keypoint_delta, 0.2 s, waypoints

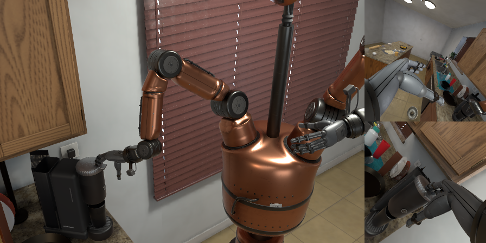R -287 874 1176, -37 92 13, -87 -40 30, 81, tips 13 -10 103, 18 91 103, 4 93 104, -10 91 102. L 298 519 854, -86 30 41, 43 2 90, 81, tips 13 10 103, 18 -89 104, 3 -89 105, -11 -90 102. Camera 2134, 0 49 87, 100 1 0

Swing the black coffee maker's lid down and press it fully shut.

R497490501505500499503504500t500500500i500496501m500493502r500499500 L498500500500500500500500500
